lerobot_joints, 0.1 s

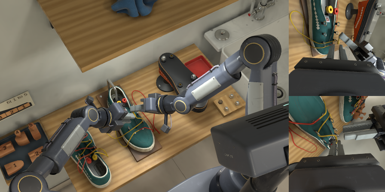R joints 5 41 18 123 -11 -22 29, 497 -10 942, 59 56 -58, 6 69 72, 4. L joints 36 56 58 103 -31 40 -151, 467 28 953, 0 -71 -70, 0 -70 71, 14. Torso joints 538. Base. Camera -103 317 2135, 45 -28 -85, -52 -86 1
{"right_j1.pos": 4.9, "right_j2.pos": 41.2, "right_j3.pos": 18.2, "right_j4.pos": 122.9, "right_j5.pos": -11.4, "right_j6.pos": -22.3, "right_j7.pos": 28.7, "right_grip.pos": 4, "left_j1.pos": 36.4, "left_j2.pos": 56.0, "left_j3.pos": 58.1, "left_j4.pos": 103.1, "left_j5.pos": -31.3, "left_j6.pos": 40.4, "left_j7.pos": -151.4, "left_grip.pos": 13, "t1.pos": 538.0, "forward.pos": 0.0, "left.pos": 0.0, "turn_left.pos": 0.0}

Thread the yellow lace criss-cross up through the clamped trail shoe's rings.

{"right_j1.pos": 3.0, "right_j2.pos": 41.7, "right_j3.pos": 16.7, "right_j4.pos": 123.6, "right_j5.pos": -12.0, "right_j6.pos": -25.2, "right_j7.pos": 26.9, "right_grip.pos": 0, "left_j1.pos": 35.0, "left_j2.pos": 56.8, "left_j3.pos": 57.0, "left_j4.pos": 103.0, "left_j5.pos": -32.0, "left_j6.pos": 39.1, "left_j7.pos": -150.7, "left_grip.pos": 13, "t1.pos": 536.9, "forward.pos": -0.2, "left.pos": 0.2, "turn_left.pos": 0.0}
